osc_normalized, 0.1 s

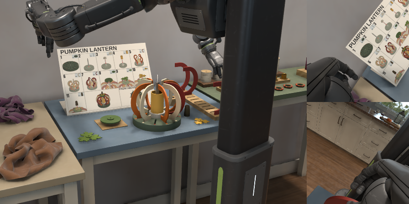R 216 -265 984, -7 -24 -97, -96 26 0, 19, tips 12 23 104, 20 55 106, 5 55 106, -9 34 55, -18 32 50. L 574 334 1111, 0 0 -100, -82 57 0, 45, tips 13 0 104, 13 -79 105, 6 -37 62, -8 -34 55, -18 -32 50. Base. Camera -823 1020 1472, 71 -61 -35, -65 -76 1

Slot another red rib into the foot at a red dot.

[0.000, 0.000, -0.029, -0.007, 0.004, 0.000, 0.53, 0.000, 0.000, 0.000, 0.000, 0.000, 0.000, 0.000, 0.000, 0.000, 0.000, 0.000, 0.000, 0.000, 0.000, 0.000, 0.000, 0.000, 0.000, 0.000, 0.000, 0.000, -0.13, 0.000, 0.000, 0.000, 0.000, 0.000, 0.000, 0.000, 0.000, 0.000, 0.000, 0.000, 0.000, 0.000, 0.000, 0.000, 0.000, 0.000, 0.000]
